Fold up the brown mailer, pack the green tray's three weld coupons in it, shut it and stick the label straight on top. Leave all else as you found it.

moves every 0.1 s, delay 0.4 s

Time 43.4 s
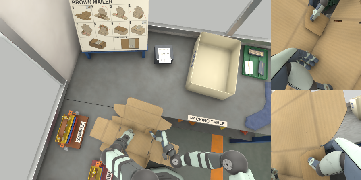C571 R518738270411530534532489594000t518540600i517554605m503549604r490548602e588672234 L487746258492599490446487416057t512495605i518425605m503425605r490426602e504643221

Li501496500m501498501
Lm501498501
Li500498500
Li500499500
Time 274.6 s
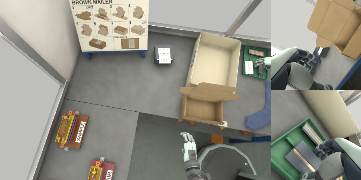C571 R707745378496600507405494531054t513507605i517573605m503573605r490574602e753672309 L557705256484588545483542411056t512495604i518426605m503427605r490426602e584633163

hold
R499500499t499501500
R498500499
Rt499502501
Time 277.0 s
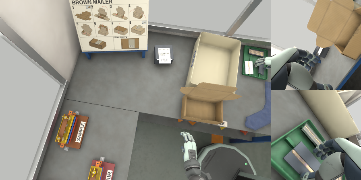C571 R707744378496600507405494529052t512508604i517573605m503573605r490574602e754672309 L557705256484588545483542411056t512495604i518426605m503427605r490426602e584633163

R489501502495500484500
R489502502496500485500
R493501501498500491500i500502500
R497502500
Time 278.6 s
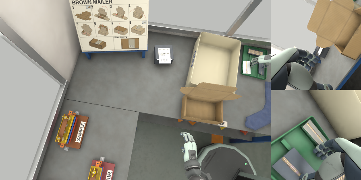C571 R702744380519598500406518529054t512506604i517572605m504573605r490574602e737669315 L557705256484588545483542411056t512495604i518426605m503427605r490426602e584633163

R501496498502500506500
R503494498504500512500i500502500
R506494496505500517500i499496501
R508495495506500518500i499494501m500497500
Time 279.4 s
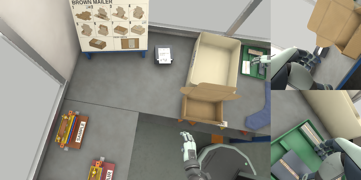C571 R703742379497600507405495529059t512506604i518576605m503578605r490574602e752671310 L557705256484588545483542411056t512495604i518426605m503427605r490426602e584633163

R497500500
R497499499
R497498499
R496498500
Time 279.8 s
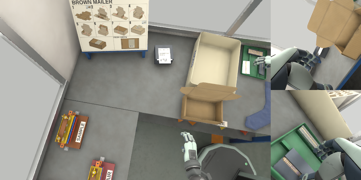C571 R703742379487599509406485529056t512505604i517573606m503573605r490574602e755672308 L557705256484588545483542411056t512495604i518426605m503427605r490426602e584633163

R496499500t501502500
R496499500
R497499500t501503500
R498499499
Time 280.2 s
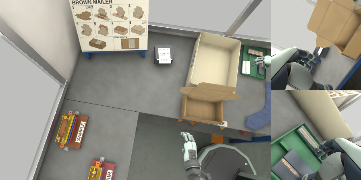C571 R702742380487599509406485529057t512504604i517573606m503573605r490574602e754672309 L557705256484588545482542411056t512495604i518426605m503427605r490426602e584633163

Rt500504501
hold
Rt501505501
R499499499t501505500
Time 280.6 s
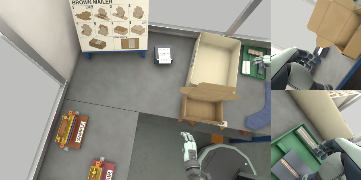C571 R701742380487599509406485529057t513504604i517573606m503573605r490574602e753672309 L557705256484588545483542411056t512495604i518426605m503427605r490426602e584633163

R498499500t501505500
R497499500t501505500
R497499500
R497499500
hold
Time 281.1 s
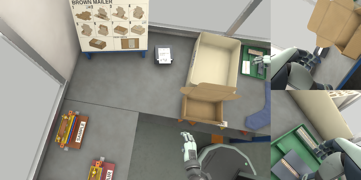C571 R701742380487599509406485529056t513505605i517573606m503573605r490574602e753672309 L557705256484588545483542411056t512495604i518426605m503427605r490426602e584633163

R498499499t500505500
R497499499
hold
hold
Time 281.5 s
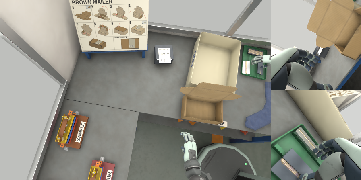C571 R700742381487599509406485529056t513505605i517573606m503573605r490574602e752672310 L557705256484588545483542411056t512495604i518426605m503427605r490426602e584633163

hold
hold
R500497499
R502495498t501503500
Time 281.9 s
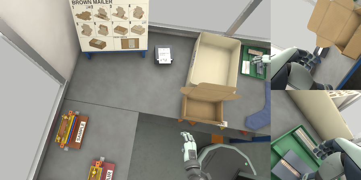C571 R699741381487599509406485529055t512506605i517573606m503573605r490574602e752672310 L557705256484588545483542411056t512495604i518426605m503427605r490426602e584633163

R508497496500498496500
R513500493499495491500t500498500
R512502492499495490500t500497500
R509503494499496492500
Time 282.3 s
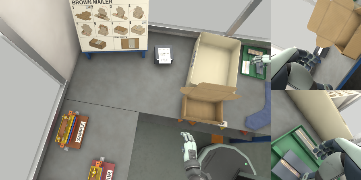C571 R699741381487599509405485529052t513509605i517573606m503573605r490574602e752672310 L557705256484588545483542411056t512495604i518426605m503427605r490426602e584633163

R506506496t500498500
R504509497
R502506498
hold
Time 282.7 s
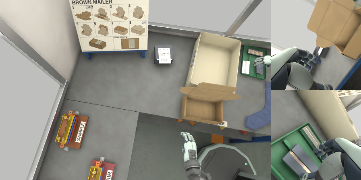C571 R704742378499600508403497523054t513507605i517573606m503573605r490574602e751670310 L557705256484588545483542411056t512495604i518426605m503427605r490426602e584633163

R500499498
hold
Rt500501500m500498500r500498500
Rt500505500i500496500m500495500r500495500
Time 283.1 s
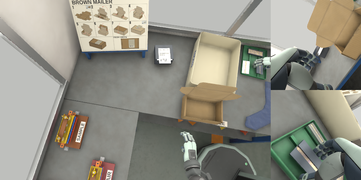C571 R705745378500600507403498523055t513506605i517573606m503573605r490574602e751671310 L557705256484588545483542411056t512495604i518426605m503427605r490426602e584633163

Rt500508500i500493500m500492500r500492500
Rt500511500i500490500m500490500r500490500
Rt500509500i500490500m500495500r500495500
Rt500499500i500499500m500499500r499500500
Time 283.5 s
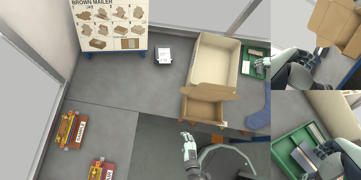C571 R705745378500600507403498523050t513508605i517571606m503570605r490570602e751671310 L557705256484588545483542411056t512495604i518426605m503427605r490426602e584633163

Rt500508499i500498499m500499499r500499500
Rt501516497i500493498m501496498
Rt501521496i500489498m501494499r500497499
hold
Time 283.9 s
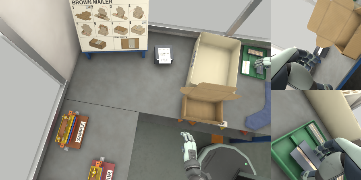C571 R705745378500600507403498523042t513512605i517566605m503566605r489566602e751671310 L557705256484588545483542411056t512495604i518426605m503427605r490426602e584633163

Rt501521496i500488499m500492499
Ri500488498
R500498499
R500496499
R500493499
R499489499
R499487498
R500490498
hold
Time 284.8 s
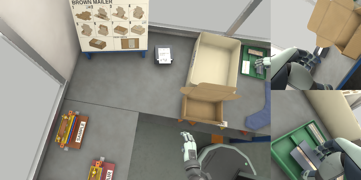C571 R705744378500600507403498523040t513512605i518565605m503565605r489565602e751671310 L557705256484588545483542411056t512495604i518426605m503427605r490426602e584633163

hold
hold
R497484491500497500500
R493471482500494500500
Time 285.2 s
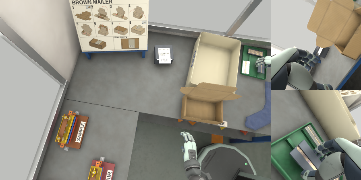C571 R705741378500600507403498523040t513512605i518565605m503565605r489565602e751670310 L557705256484588545483542411056t512495604i518426605m503427605r490426602e584633163

R487474471500493500500
R482485463500494500500
R479491460500494500500
R478491459500493500500t500521495r501498500
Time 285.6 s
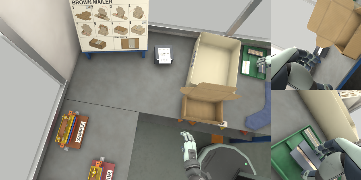C571 R704735375499600507402498519040t513512605i518565605m503565605r489565602e754668309 L557705256484588545483542411056t512495604i518426605m503427605r490426602e584633163

R478491458500493500500
R478492458500493500500
R477492458500493500500
R476492458500492500500
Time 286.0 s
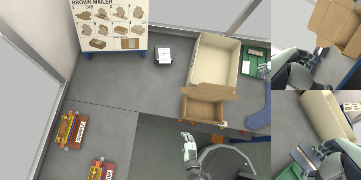C571 R695730359499600508400498509040t513512605i518565605m503565605r489565602e762670304 L557705256484588545483542411056t512495604i518426605m503427605r490426602e584633163

R476493457500492501500
R476494458499493501500
R477494457499495500500
R477494457500496500500
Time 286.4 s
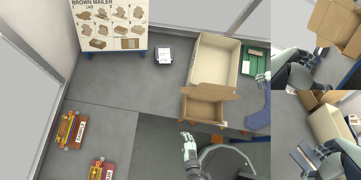C571 R685728341499600508400499498040t513513604i518565605m503565605r490565602e764671302 L557705256484588545483542411056t512495604i518426605m503427605r490426602e584633163

R477495457500496500500
R477495457500496500500
R477495457500496501500
R477495457500496501500e479492513
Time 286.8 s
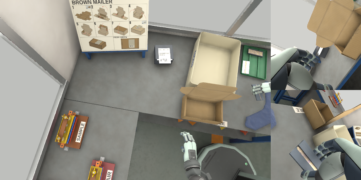C571 R675726322498600507401499490040t513513604i518565605m503565605r490565602e763671303 L557705256484588545483542411056t512495604i518426605m503427605r490426602e584633163

R476495458500496500500e473492516
R474495459500496500500e466490518
R469495466500499501500
R463497473500502501500
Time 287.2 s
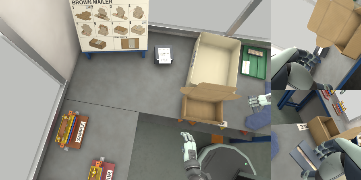C571 R663724301498600507401499483040t513513604i518565605m503565605r490565602e757667307 L557705256484588545483542411056t512495604i518426605m503427605r490426602e584633163

R458498483500507500500
R454497493500512500500
R453497501500514500500
R453498506500514501500
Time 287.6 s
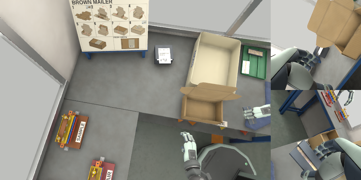C571 R651723289497600507402498482040t513513604i518565605m503565605r490565602e738662315 L557705256484588545483542411056t512495604i518426605m503427605r490426602e584633163

R454498508500513501500
R454499509500512501500e452498492
R455500510501511500500e454502490
R455500511501510500500
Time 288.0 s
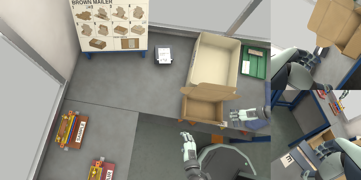C571 R630722288499600507400499501040t513513604i518565605m503565605r490565602e713656316 L556705256484588545483542411056t512495604i518426605m503427605r490426602e584633163

R455500512500509501500
R456501513500508501500
R455501514501508500500
R459500513501508500500
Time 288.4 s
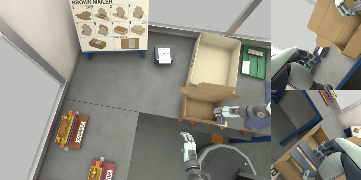C571 R609723293500600507402499518040t513513604i518565605m503565605r490565602e693655312 L556705256484588545483542411056t512495604i518426605m503427605r490426602e584633163

R475499507
hold
R502498501
R503498501500501501500
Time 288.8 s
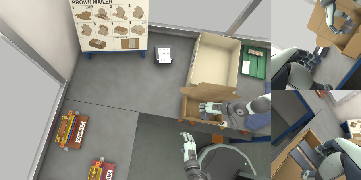C571 R590724298501600507405499530040t513513604i518565605m503565605r490565602e677656304 L556705256484588545483542411056t512495604i518426605m503427605r490426602e584633163

hold
hold
hold
hold
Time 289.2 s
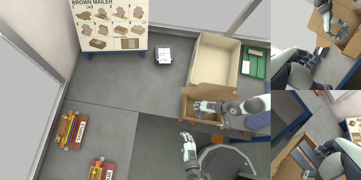C571 R588724299501600507405499532040t513513604i518565605m503565605r490565602e675656302 L557705256484588545483542411056t512495604i518426605m503427605r490426602e584632162

R503499500
R504499501
hold
hold
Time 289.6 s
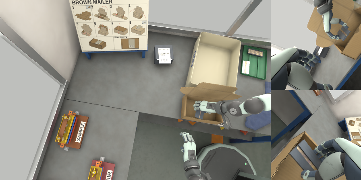C571 R588724299501600507405499532040t513513604i518565605m503565605r490565602e675656302 L556705256484588545483542411056t512495604i518426605m503427605r490426602e584633162

hold
R499503509
R496510518e498513501
R497521515
R500530506
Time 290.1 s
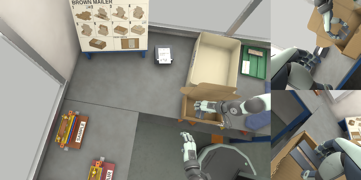C571 R588724299501600507405499532040t513513604i518565605m503565605r490565602e676656303 L556705256484588545483542411056t512495604i518426605m503427605r490426602e584633162

R500536500
R500537499
R501529499
R502517500t500516498i499492499m500494499
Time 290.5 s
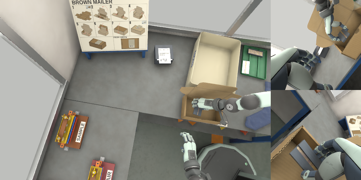C571 R587733304501600507405499531040t513513604i518565605m503565605r490565602e675662303 L556705256484588545483542411056t512495604i518426605m503427605r490426602e584633163

R502507500t500505500i500497500m500498500r500499500
Rt500499500i500501500m500501500r500501500
hold
Ri500501500m500501500r500501500
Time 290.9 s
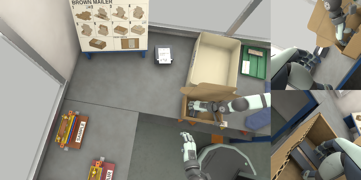C571 R586745304501600507405499532040t513513604i518565605m503565605r490565602e673669303 L556705256484588545483542411056t512495604i518426605m503427605r490426602e584633162

Rt500499500i500501500m500501500r500502500
Rt500497500i500504500m500503500r500504500
Rt500493500i500508500m500506500r500507500
Rt500492500i500509500m500506500
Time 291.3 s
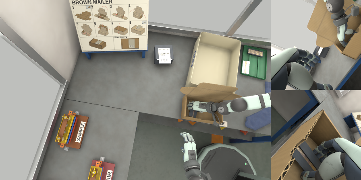C571 R586746304501600507405498532043t513511604i518566605m503566606r490566602e673669302 L556705256484588545483543411056t512495604i518426605m503427605r490426602e584633163

Rt500492500i500508500
Ri500501500
Ri500498500
Ri500497500
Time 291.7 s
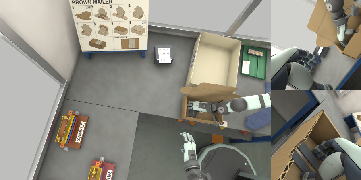C571 R586746304501600507405498532053t513507604i518573605m503572606r490573602e673669302 L556705256484588545483542411056t512495604i518426605m503427605r490426602e584633163

Rt501500500i500499500m500499500
R502497499t500508500i500497500m500498499
R503478498500497500500t501515500i500493500m500496499
R504457497500495500500t501518499i500491500m500496499e510479505
R511449494500494501500t500496500i500502500m500502500
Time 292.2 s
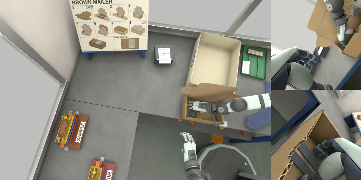C571 R586746304501600507405498532059t513503604i518575605m503573606r490574602e673669302 L556705256484588545483542411056t512495604i518426605m503427605r490426602e584633163

R521454491500494500500i500505500
R534469488500494500500
R545484486500493500500
R551493485500493500500e540496517
